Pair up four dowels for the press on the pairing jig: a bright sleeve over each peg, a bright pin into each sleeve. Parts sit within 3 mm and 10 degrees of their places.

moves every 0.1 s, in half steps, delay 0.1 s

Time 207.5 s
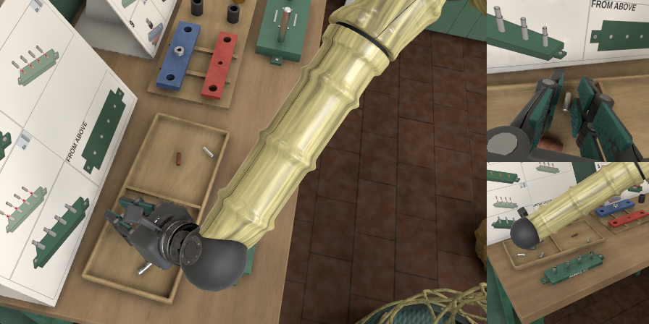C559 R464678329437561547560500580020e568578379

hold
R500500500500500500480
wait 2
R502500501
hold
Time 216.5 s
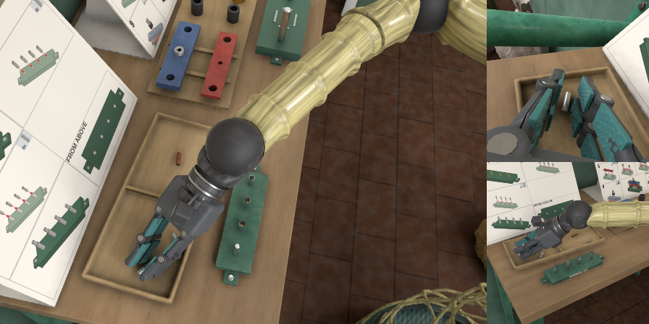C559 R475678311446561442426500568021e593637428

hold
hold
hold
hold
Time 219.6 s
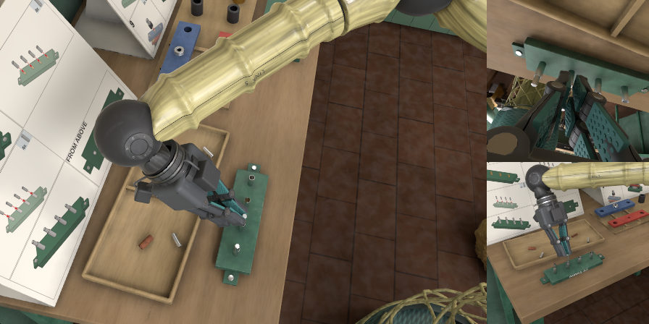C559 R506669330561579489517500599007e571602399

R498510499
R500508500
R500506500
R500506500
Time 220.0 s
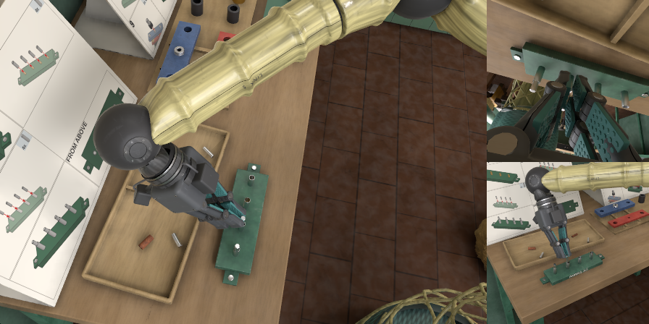C559 R506671330561579489517500599007e571604399

R501506498
R501508498
R500508500
R500510500
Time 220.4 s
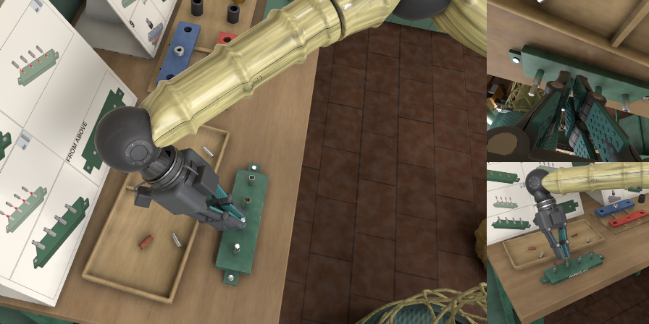C559 R506673329561579489517500599007e571605399

R500510500
R500506500
R500502500
hold
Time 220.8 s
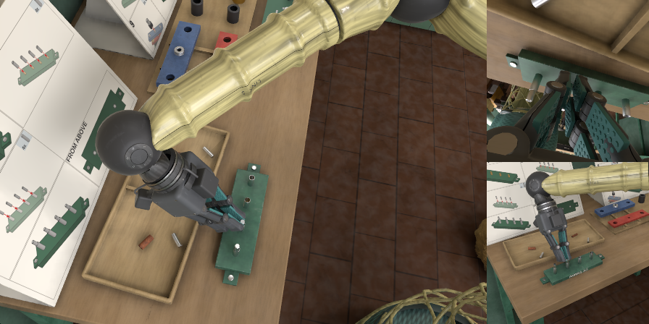C559 R506675329561578489517500599007e570605399

hold
R500502500500500500523
hold
hold
hold
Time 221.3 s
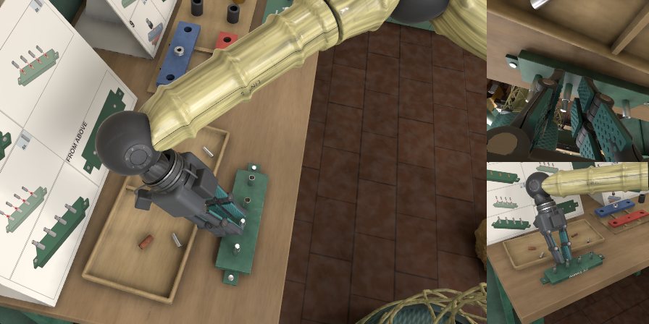C559 R506675329561578489517500599030e570606399

R502496501
R500486500
R498476499497498501500
R494476498485488505500
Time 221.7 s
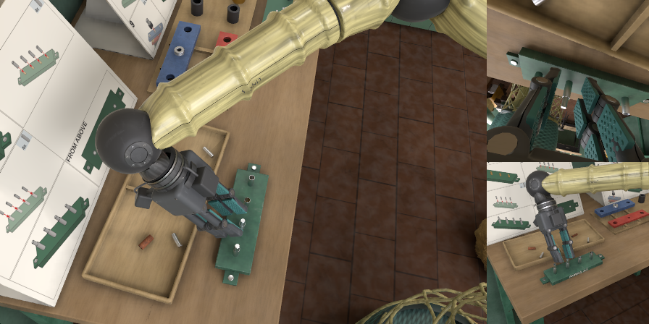C559 R505672330561579489516501599030e571604399

R491480496471476508500
R482488495459464512500
R479490494449456517500
R478494491444450519500e503556514
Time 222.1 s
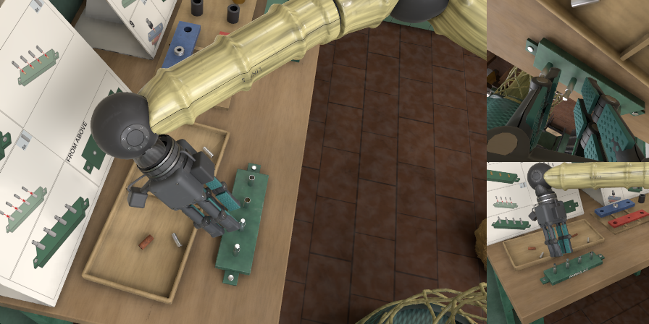C559 R503669329558579482495525597030e571607401

R478496491442448523500
R477500493443448526500
R477500493444450528500
R478500491445450533500
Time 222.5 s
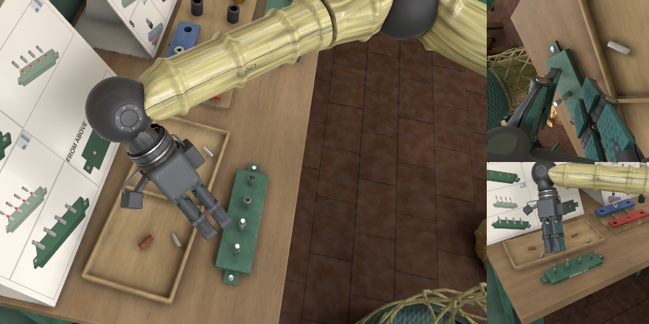C559 R498668327553579470454557568030e572618403

R478500491446450535500
R477502493448448536500
R477504493449448538500
R478504491450450541500
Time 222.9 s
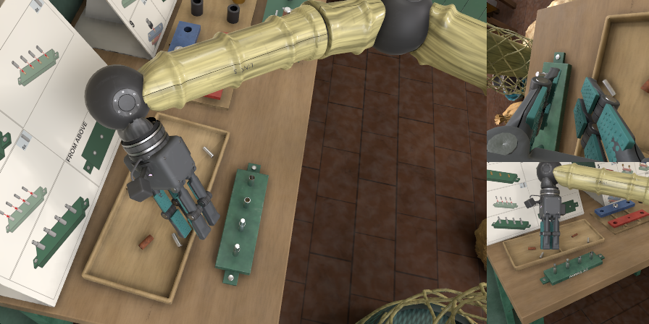C559 R492669326547577457421559519030e573628405

R478506491451452544500
R478508491453454544500
R478510491457456546500
R481510493464462540500
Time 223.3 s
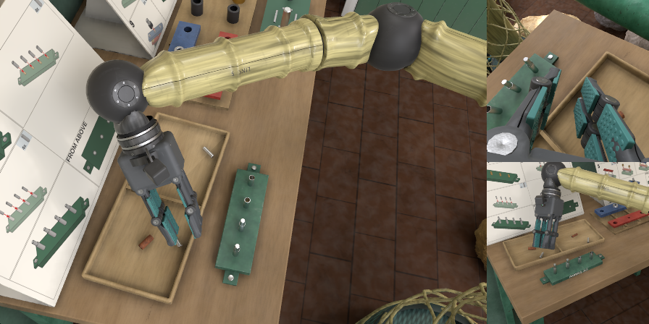C559 R487670324540574445409528471030e574638404

R487510495473470532500
R491512496483480523500
R496512499489490513500
R498508499
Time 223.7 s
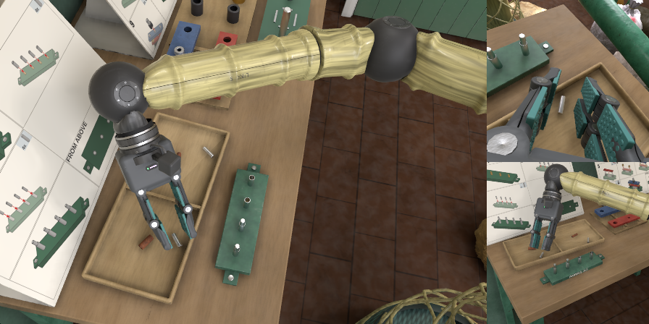C559 R485673323536571439413501450030e575645404

hold
hold
R501500498502500501486
R502500501502498501500
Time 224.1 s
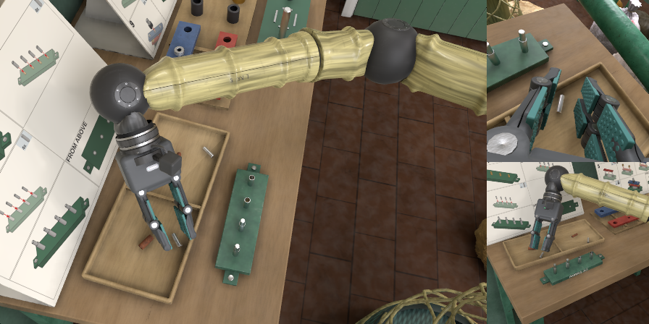C559 R484674323536571439414500450030e575646404

R505500504500494500500
R505502504
R502508501
R500510500
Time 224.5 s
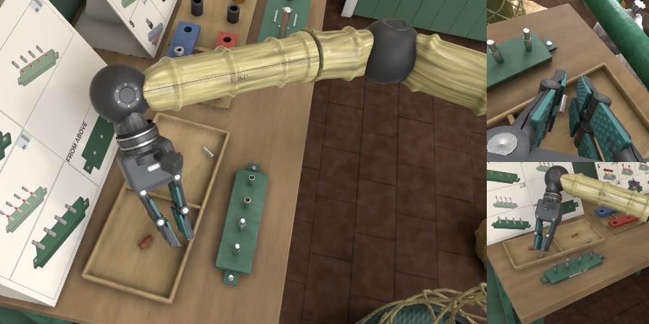C559 R485674324537571440415500447016e575646404

R500510500
R500510500
R500510500
R501510498
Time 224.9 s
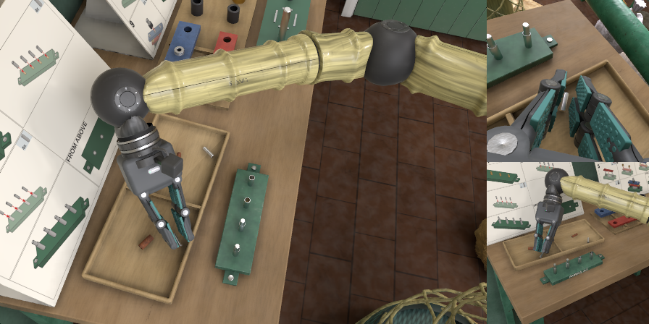C559 R485676324537571440415500447016e575647403

R501510498
R500510500
R500508500
R500500500
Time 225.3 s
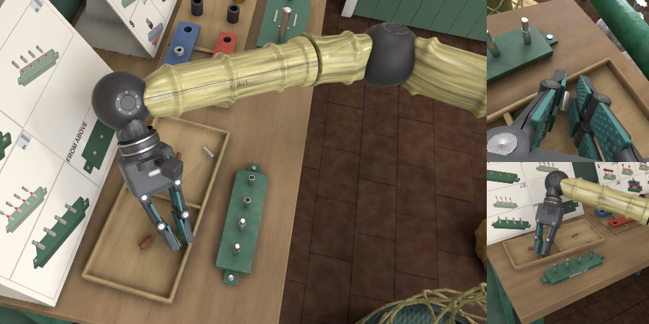C559 R485678324537571440415500447016e575648403

hold
hold
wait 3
R502500501
R504500501500498500484
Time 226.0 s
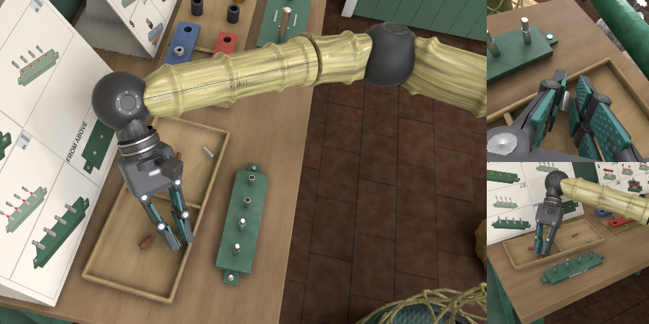C559 R485678324537571440415500447016e575648403

hold
hold
R500500500
hold
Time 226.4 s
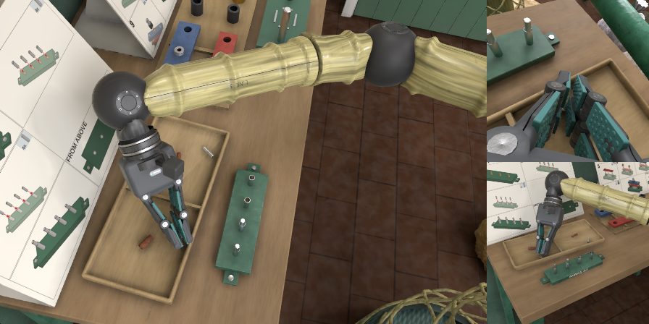C559 R486678324538571440415500447007e575648403

hold
R500498500
R500486500
R500474500503502499500
R506472502509510488500
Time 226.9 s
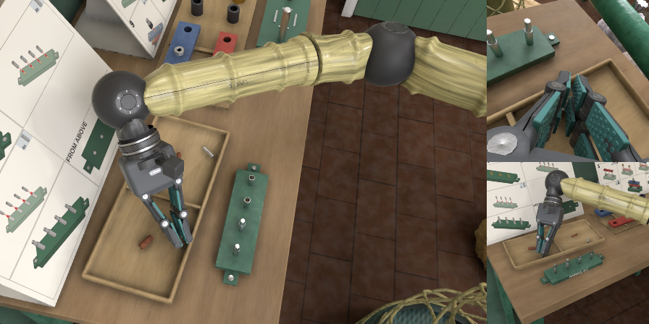C559 R485676324538571440415500447007e575646404

R512476507518520475500
R517480513529532462500
R521484517539540455500
R523486517546542453500
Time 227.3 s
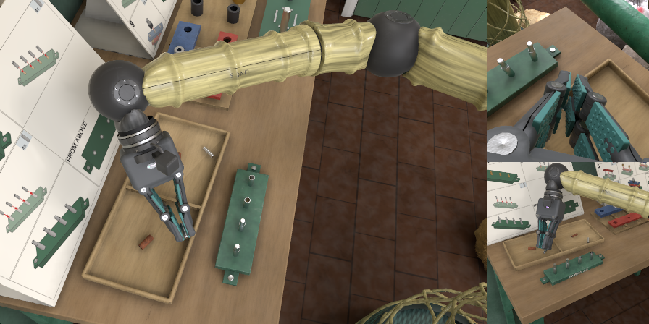C559 R488671326542572445410527465007e574639405

R523488517548544452500e496426505
R523490517550546453500e497424503
R525490520553548456500
R525492518554548459500
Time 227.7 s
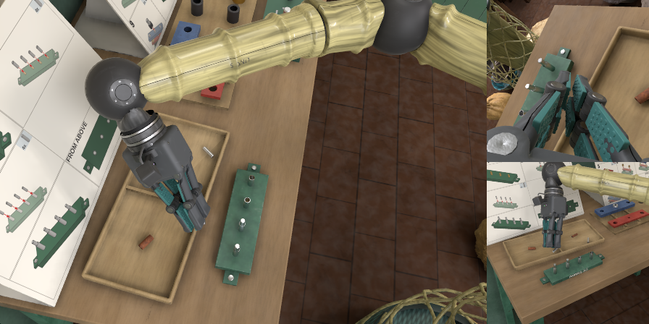C559 R493669330550574455419559505007e574628406

R525494518556548459500
R525494518557548462500
R523496517558546466500
R525496518561546468500
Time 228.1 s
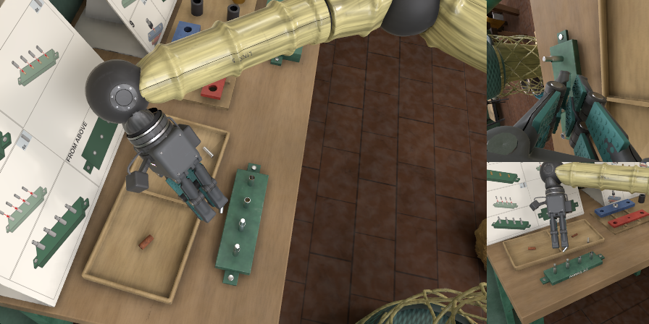C559 R498668334558574466450565557007e573617405

R525498518563546470500
R524498516562546472500
R524500516560544476500
R520504514555538480500
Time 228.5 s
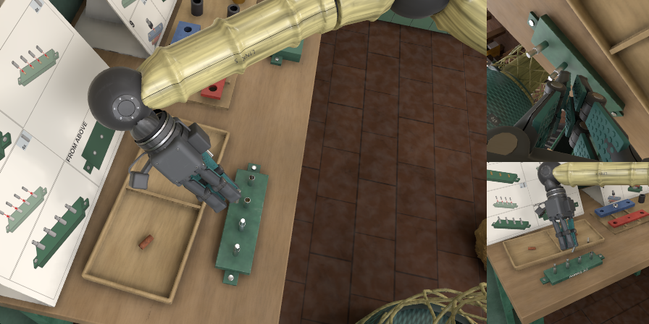C559 R504668338566572479490537592007e573606403

R517506513545532487500
R510510508531520492500
R507510505517510496500
R502508501508504497500
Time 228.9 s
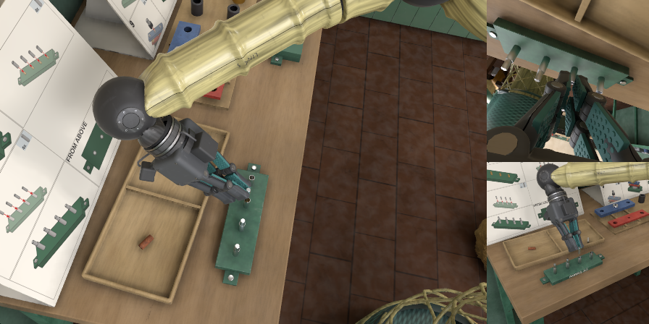C559 R508669340569571487515503599007e572599400

hold
R501500498
hold
hold
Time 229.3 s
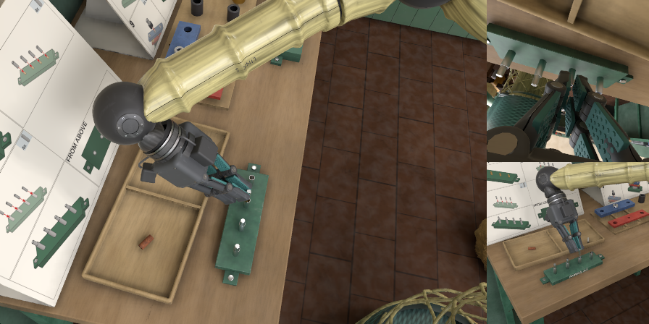C559 R508670341570570488517500599007e572599400

R500504500
R498508499
R499510497
R501510498
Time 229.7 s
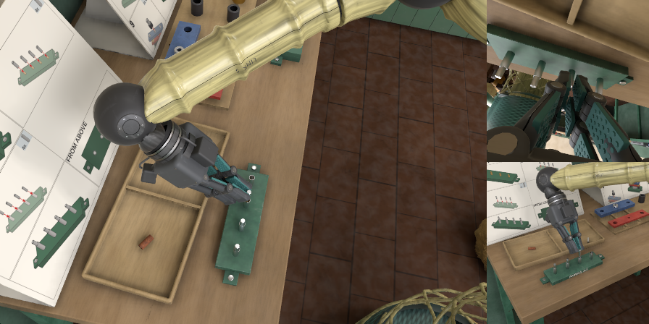C559 R508671341570570488517500599007e572599400

R502508501
R500506500
R500506500
R500506500
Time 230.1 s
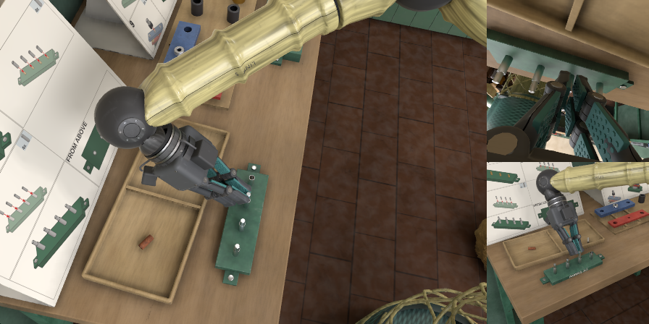C559 R508673340570570488517500599007e572600399

R500506500
R500508500
R501510498
R501510498
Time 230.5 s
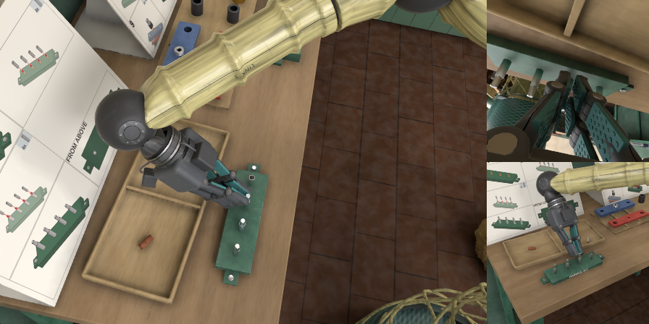C559 R508674341570570488516500599007e571601399

hold
hold
R500500500
hold
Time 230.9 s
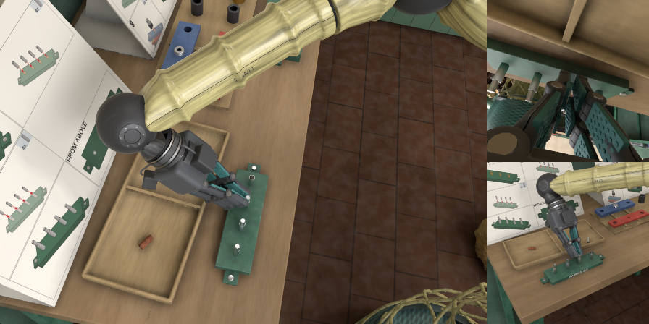C559 R508676341570570489516500599007e571602399

R500500500499502502523
hold
R500500500500500500500
hold
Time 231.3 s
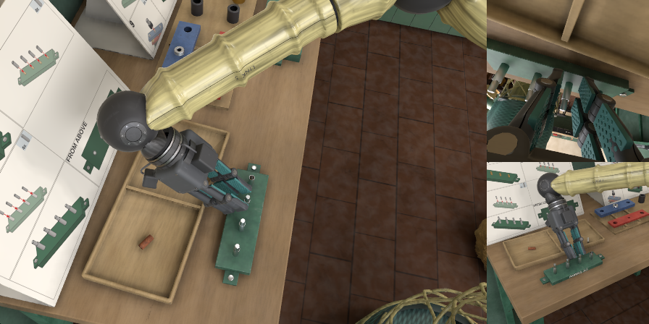C559 R508676341570571488517500599030e572602400

R501498498
R501488498
R499478502501500503500
R494474511511504511500
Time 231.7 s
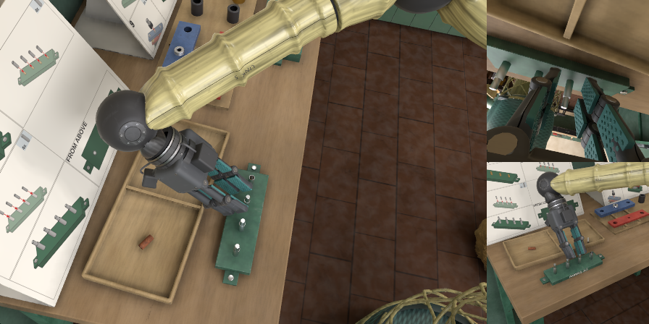C559 R508673341569571488517500599030e572600400

R488476519520508520500
R483480532530512535500
R479486543536518546500
R475488548536522552500
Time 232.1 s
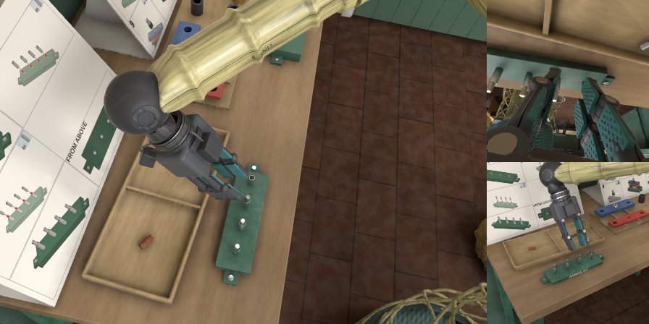C559 R504670347550587499528485595030e578586403

R475494550536524557500e550426527
R475498550533526560500
R475502550529526560500
R475504550524526560500
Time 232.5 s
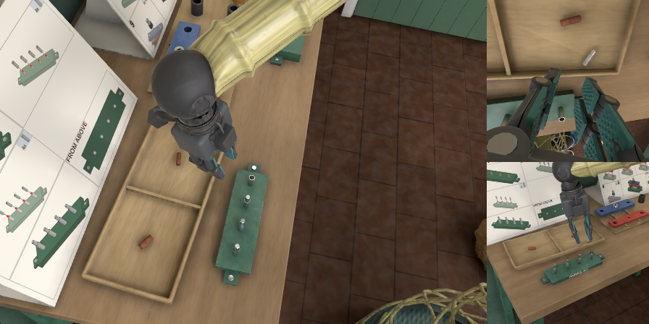C559 R499669359510598517553480582030e589571409

R476510546520524561500
R481514540514520554500
R486516531508516541500
R490518520505510527500
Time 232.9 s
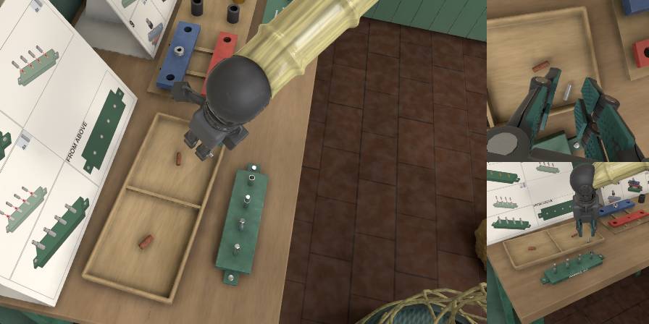C559 R495671367479594528569494572030e595563411

R494516511503506514500
R499508504
R500504500501500503500
hold
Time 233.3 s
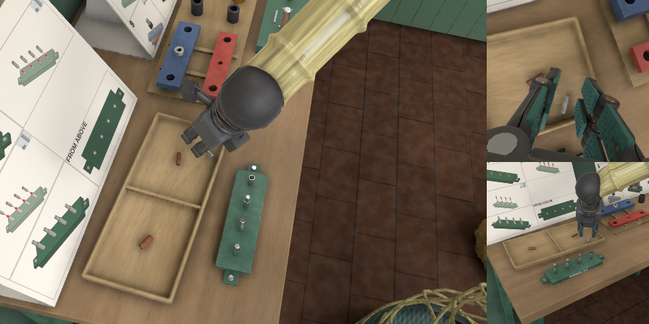C559 R493674369471591530572500569030e596562411

hold
R500500500500500500491
R502502501
R501506503
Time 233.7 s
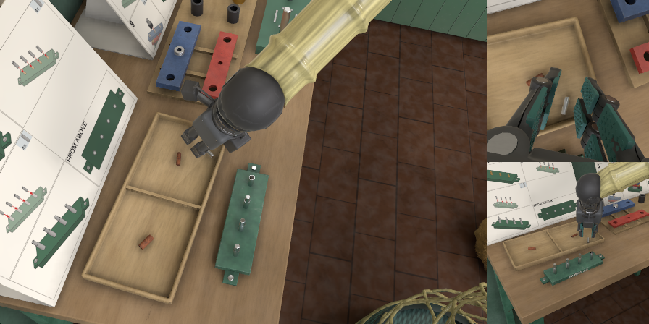C559 R493674369470590530572501570024e597562412

R499510502501500498500
R500510500
R501510498
R501510498
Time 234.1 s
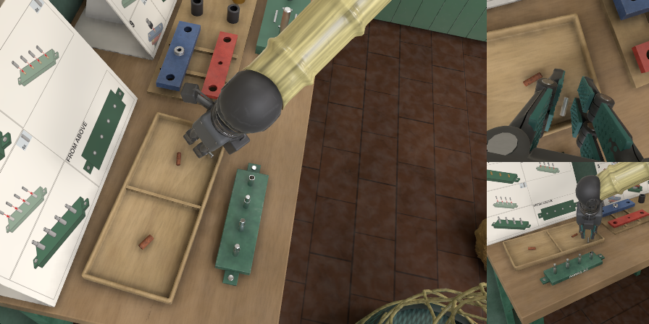C559 R493676369471591531572500569021e596563411

R500510500
R500510500
R500512500
R500510500
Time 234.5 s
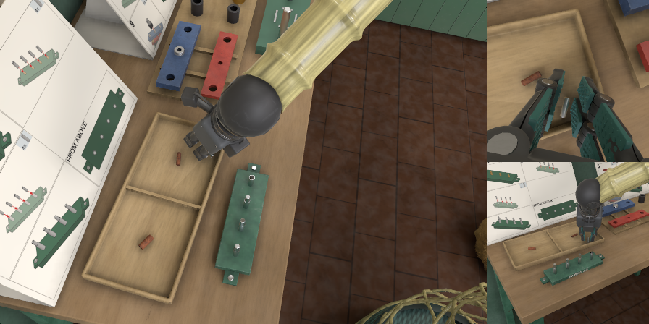C559 R494679369471591531572500570021e595564411

R500500500
hold
hold
hold
hold
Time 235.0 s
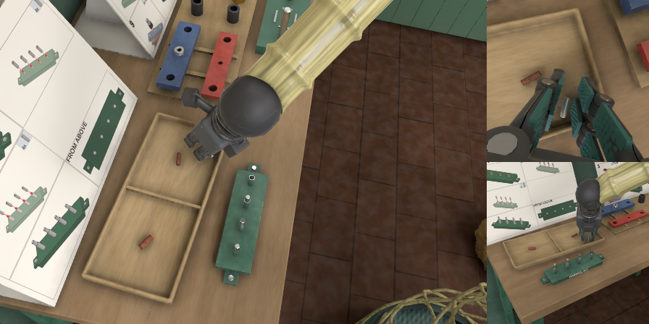C559 R494679369471591531572500570021e595564411

hold
R502500501
R504500501500500500479
hold
R500500500
hold
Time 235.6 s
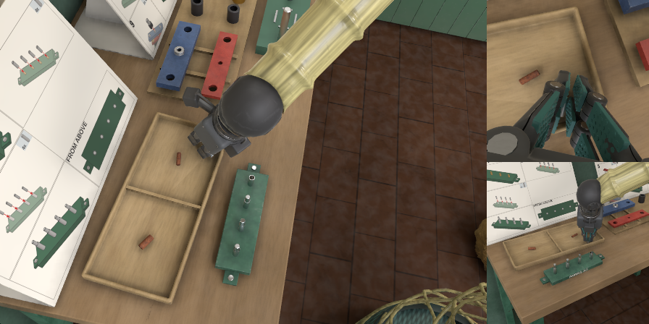C559 R494679370471591530572500570007e595564412

hold
R500500500
R500498500
R500486500
R498474499
R487468499500492500500
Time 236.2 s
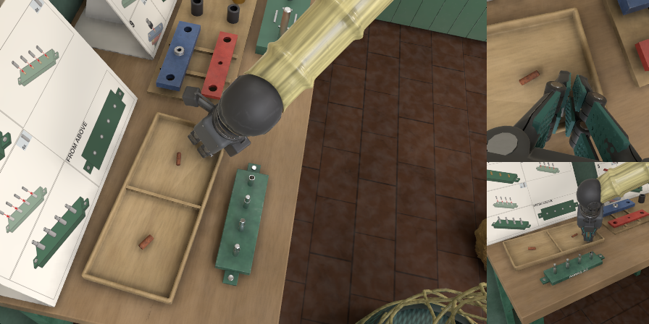C559 R494678370471591530572500570007e596564412

R479474499500482500500
R481496499500484500500
R489516500499490502500
R496524500
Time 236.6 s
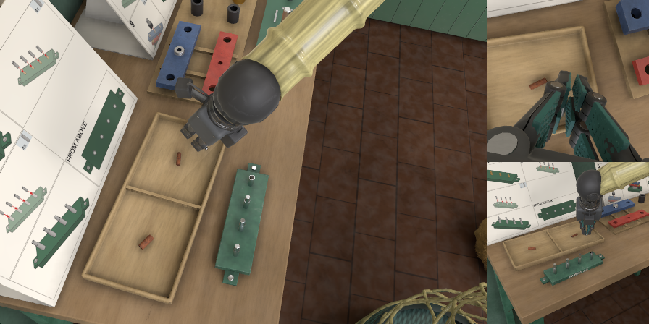C559 R491673369468591528565500576007e597563413

R500522500
R500516500
R500510500
hold
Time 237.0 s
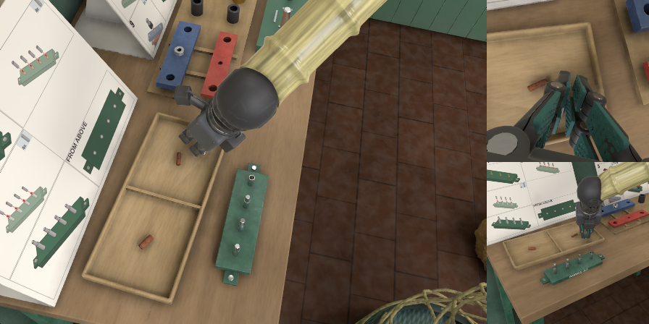C559 R490678370467591527564500577007e596565413

R501502498500500500519
hold
hold
hold
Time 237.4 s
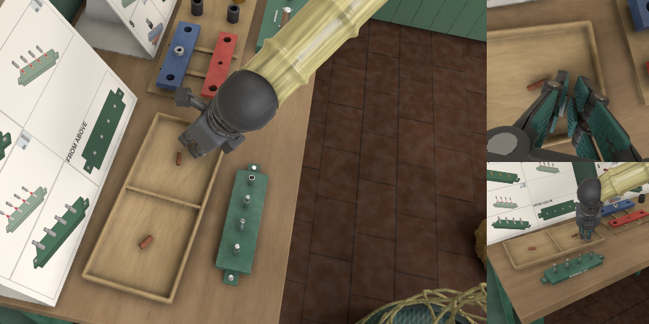C559 R490679369467591527564500577026e595566413

R501498498503500503500
R507496494516500519500
R511494487533500536500
R516492480541500545500e474468443
